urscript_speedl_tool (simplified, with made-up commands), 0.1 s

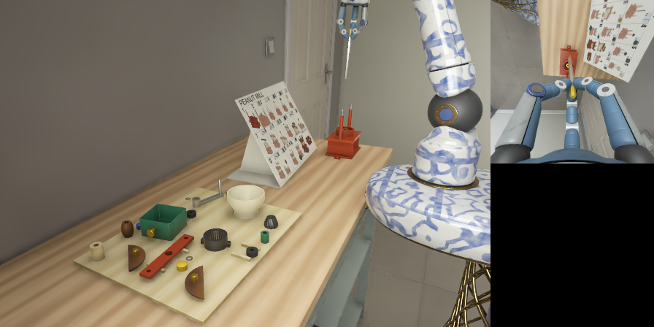R 346 30 1264, -6 100 6, -61 -8 79, 2, tips 0 -10 146, 8 5 146, -8 4 146. Base. Camera 475, -1 35 94, 100 2 0

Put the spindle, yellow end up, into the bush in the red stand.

speedl(in_tool([-0.163, 0.076, 0.169, 0.06, -0.02, 0.15]), a=5)
rq_move(251)
set_thumb([0.000, 0.000, 0.000])
set_index([0.000, 0.000, 0.000])
set_middle([0.000, 0.000, 0.000])
set_base([0.000, 0.000, 0.00])
